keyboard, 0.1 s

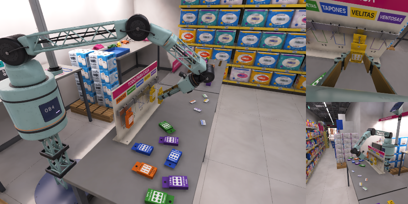R 67 569 1090, -74 59 33, 41 0 91, 54. Base. Camera 1574, -1 50 87, 100 1 0

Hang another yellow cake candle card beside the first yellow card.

> a1 w1 j1 x1
